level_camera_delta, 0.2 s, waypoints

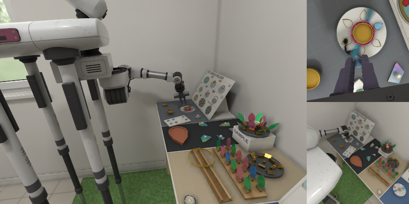R 192 462 1066, 23 95 22, 97 -20 -16, 14. Base. Camera 546, -3 38 93, 100 9 0

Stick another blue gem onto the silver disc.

R513508557485460504486 B500500500
